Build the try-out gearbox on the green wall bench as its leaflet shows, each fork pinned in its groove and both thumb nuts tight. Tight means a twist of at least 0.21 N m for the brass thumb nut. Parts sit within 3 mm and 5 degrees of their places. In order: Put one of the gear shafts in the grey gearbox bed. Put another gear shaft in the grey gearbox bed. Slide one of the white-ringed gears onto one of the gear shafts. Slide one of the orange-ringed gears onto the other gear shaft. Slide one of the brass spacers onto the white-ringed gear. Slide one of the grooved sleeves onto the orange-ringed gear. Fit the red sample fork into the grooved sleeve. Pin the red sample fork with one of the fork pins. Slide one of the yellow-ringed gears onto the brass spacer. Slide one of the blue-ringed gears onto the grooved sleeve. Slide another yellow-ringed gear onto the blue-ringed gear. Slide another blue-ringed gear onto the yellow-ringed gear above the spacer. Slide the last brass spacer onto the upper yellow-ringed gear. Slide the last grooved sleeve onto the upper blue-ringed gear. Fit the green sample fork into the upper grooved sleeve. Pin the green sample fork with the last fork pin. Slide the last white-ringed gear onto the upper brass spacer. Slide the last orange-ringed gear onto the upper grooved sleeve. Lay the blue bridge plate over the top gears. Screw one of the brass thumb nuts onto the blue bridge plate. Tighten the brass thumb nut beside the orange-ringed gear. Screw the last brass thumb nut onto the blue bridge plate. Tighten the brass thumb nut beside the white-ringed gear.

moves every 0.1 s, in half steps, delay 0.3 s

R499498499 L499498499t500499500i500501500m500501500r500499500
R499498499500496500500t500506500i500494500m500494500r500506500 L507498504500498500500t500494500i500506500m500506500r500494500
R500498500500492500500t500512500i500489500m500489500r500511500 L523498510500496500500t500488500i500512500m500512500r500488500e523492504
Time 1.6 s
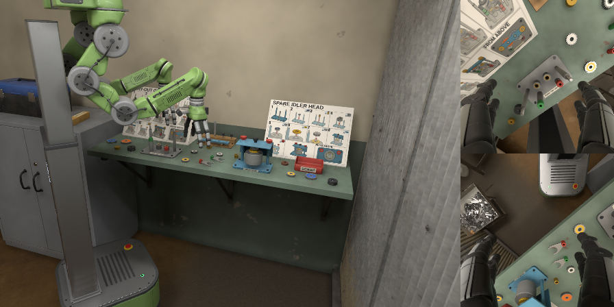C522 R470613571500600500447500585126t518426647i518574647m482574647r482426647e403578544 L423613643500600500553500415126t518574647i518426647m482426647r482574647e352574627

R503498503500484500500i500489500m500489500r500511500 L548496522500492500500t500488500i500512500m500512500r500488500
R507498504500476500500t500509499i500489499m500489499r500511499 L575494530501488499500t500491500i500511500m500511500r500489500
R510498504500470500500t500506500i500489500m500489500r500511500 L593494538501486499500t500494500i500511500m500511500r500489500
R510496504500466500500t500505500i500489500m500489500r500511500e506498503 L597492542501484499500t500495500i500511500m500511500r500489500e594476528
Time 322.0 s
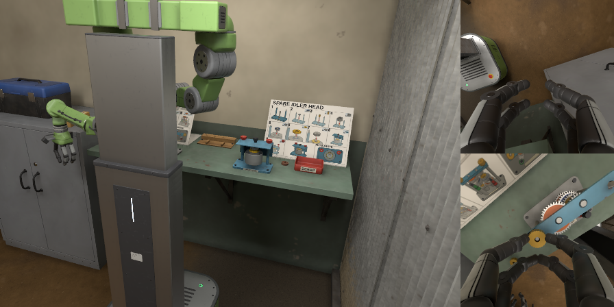C522 R400620639500600500544500410022t519481646i518519646m482506642r482496641e449568580 L310658602500600500420500560023t519520646i518480647m482480647r482519647e379600567

R504496514502598500500
R503496508502562500500
R502496502500522502500
hold
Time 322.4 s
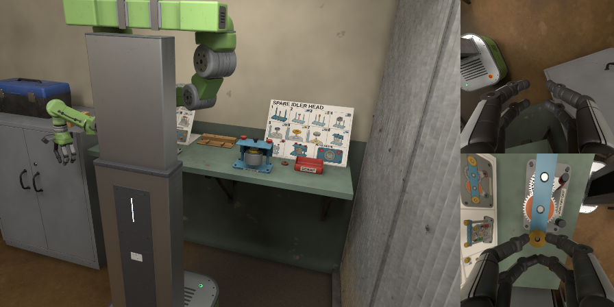C522 R400620642500600500468500405022t519482646i518520646m482506642r482496641e448570583 L310658602500600500420500560023t519520646i518480647m482480647r482519647e379600567

hold
R504498504502542500500
R509496509500588500500
R513496511500604500500t499524489i501464481
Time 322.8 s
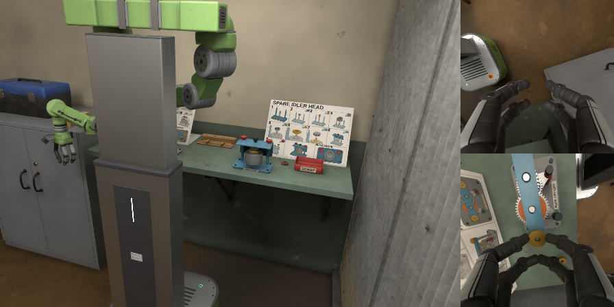C522 R400620643499600500458499409022t519482646i518520646m482506642r482496641e448570583 L310658602500600500420500560023t519520646i518480647m482480647r482519647e379600567

R515498508500606500500
R517496504500608500500
R516496502500608500500i501464481
R516498500500608500500i501464481
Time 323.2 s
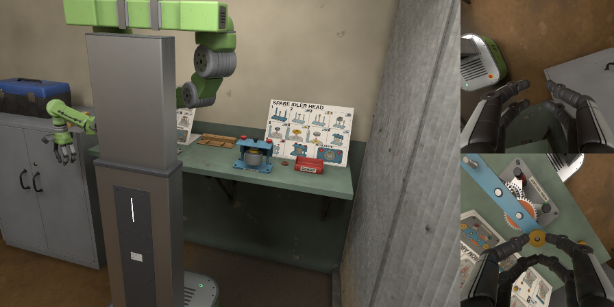C522 R402620645499600500413500451022t519481646i518520646m482506642r482496641e448572584 L310658602500600500420500560023t519520646i518480647m482480647r482519647e379600567

R516496496500602500500
R511498493498576500500i501464481
R507498491498546500500
R503498492500522500500
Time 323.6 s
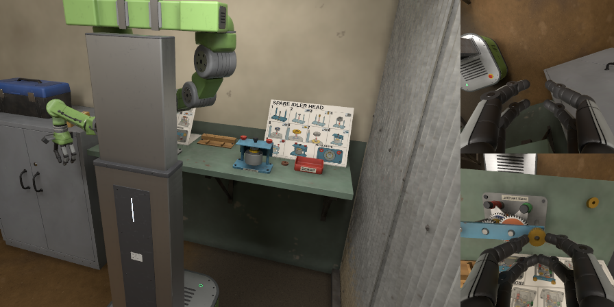C522 R405620646500600501404499529022t517481646i518519646m482506642r482496641e450575585 L310658602500600500420500560023t519520646i518480647m482480647r482519647e379600567

hold
hold
R497498490498500500500t501519492i501473488m500485492r500515492
Rt500507498i500490497m500495498r500505498
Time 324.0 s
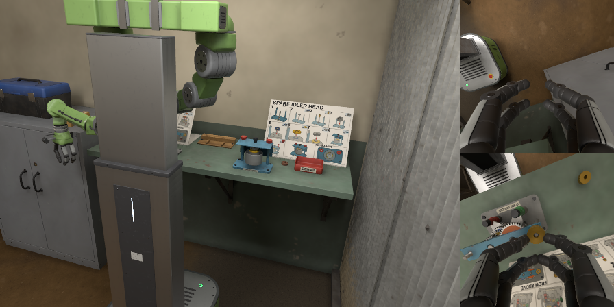C522 R407620646500600501417499556020t517481646i518517646m482506642r482496641e451577584 L310658602500600500420500560023t519520646i518480647m482480647r482519647e379600567

Rt500499500i500501500m500501500r500499500
Rt500499500i500501500m500501500r500499500
Rt501499500i500502500m500501500r500498500
Rt500499500i500502500m500502500r500498500
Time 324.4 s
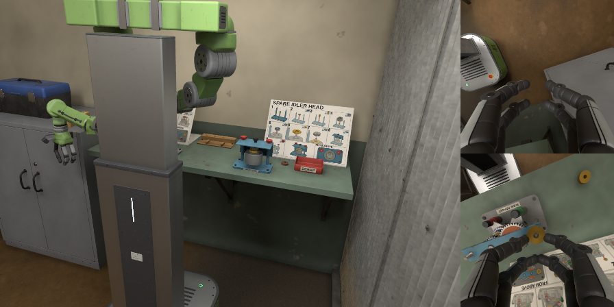C522 R407619645500600501418500557023t517480647i518518647m482507642r482495642e451576584 L310658602500600500420500560023t519520646i518480647m482480647r482519647e379600567

Rt501496499i500505499m500508501r500492501
Rt501493499i500507500m500513503r500485503
Ri500505500m500514503r500485504
Rt501498500m500511503r500488503
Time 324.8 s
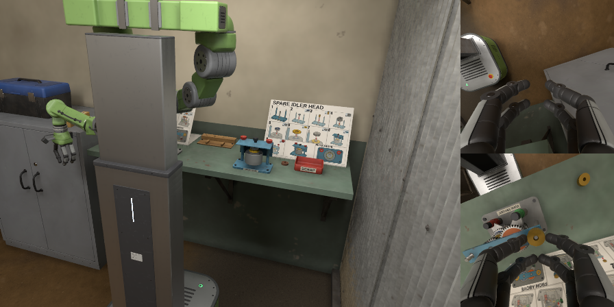C522 R406619645500600500418500557029t517476647i518522647m482510642r482492642e451576584 L310658602500600500420500560023t519520646i518480647m482480647r482519647e379600567

Rt501502500m500507502r500493502
Rr500496501
hold
Rm500501500r500498500
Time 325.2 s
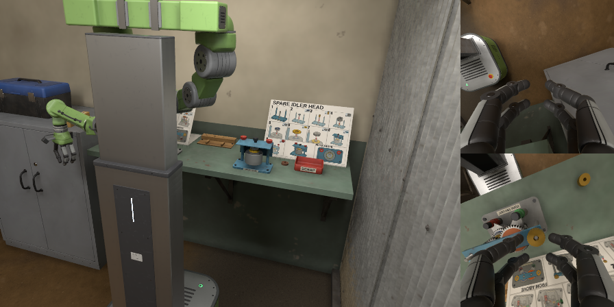C522 R406620645500600500417500556039t518471646i518526646m482523646r482477646e451576584 L310658602500600500420500560023t519520646i518480647m482480647r482519647e379600567

Rm500501500
R502498498500494500500r500499500
R496498498500464500500
R492498501500432500500
R490498501500418500500
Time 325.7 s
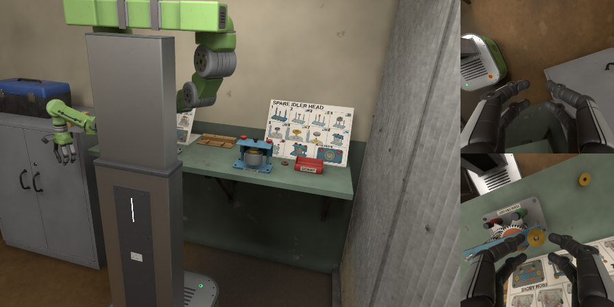C522 R406620645500600500416500555037t519473646i518526646m482526647r482474646e451576584 L310658602500600500420500560023t519520646i518480647m482480647r482519647e379600567

R488498499500416500500
R488498497502416502500e494482501
R489498495502422502500
R495498494500452500500
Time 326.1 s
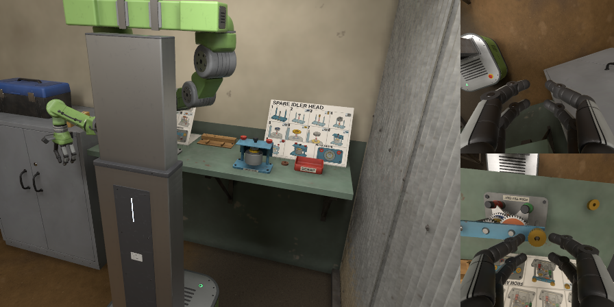C522 R404620645500600499400500509037t519473646i518526646m482526647r482474646e450574585 L310658602500600500420500560023t519520646i518480647m482480647r482519647e379600567

R500500496500484500500t500502500i500497500m500497500r500502500
Rt500504500i500495500m500495500r500504500
R502498498t500504500r500504500
Rt500504500i500495500m500495500r500504500
